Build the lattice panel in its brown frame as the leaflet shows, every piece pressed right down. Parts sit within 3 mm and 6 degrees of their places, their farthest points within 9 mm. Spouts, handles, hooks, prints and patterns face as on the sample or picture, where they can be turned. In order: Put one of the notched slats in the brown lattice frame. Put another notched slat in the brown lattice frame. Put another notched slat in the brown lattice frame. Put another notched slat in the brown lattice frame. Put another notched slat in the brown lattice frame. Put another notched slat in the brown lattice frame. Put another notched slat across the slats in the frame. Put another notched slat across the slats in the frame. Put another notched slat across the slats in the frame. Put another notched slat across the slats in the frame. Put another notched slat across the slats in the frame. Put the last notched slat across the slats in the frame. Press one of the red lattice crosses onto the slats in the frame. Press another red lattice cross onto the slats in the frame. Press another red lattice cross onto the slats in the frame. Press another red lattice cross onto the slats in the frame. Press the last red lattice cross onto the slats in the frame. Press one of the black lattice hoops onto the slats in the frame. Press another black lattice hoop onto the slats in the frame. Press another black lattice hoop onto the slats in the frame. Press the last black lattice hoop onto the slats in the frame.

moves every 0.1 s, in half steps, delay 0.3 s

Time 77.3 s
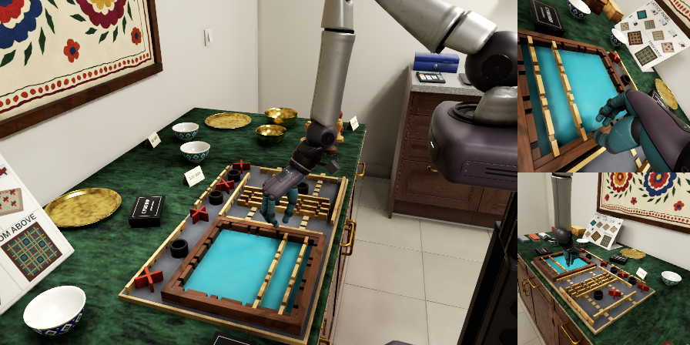C527 R513636457500600500409500459013t516533624i524562626m506561626r490541566l479539559e551498483

R507502559500452500500e480502480
R509500559499452498500
R510500560501452497500
R510500562501452497500
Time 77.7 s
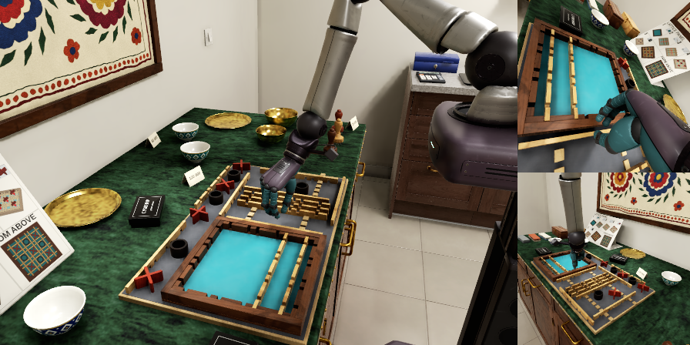C527 R514636468499600500422499437013t516533624i524562626m506561626r490541566l479539559e558500494

R510502562500452500500
R508506563500454500500
R508514563500460500500
R507520559502468499500
